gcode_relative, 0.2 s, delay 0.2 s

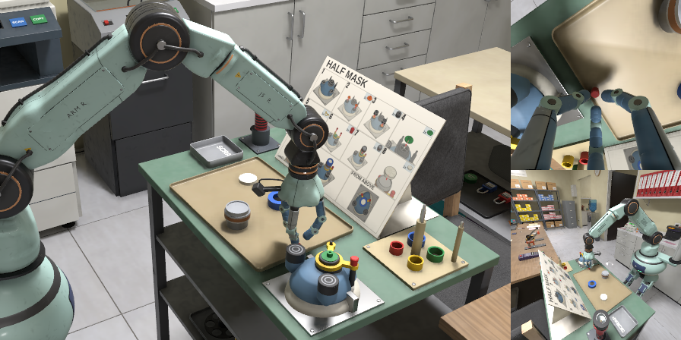R 513 -167 47, -2 -3 -100, 81 58 -3, 21, tips 0 -19 147, 16 9 147, -16 9 147. Base. Camera -190 -1086 896, 46 72 -52, 85 -53 3

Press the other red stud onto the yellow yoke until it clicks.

G91 G1 X-0.1 Y0.2 Z-7.0 A0.0 B0.0 C0.0 S20.4
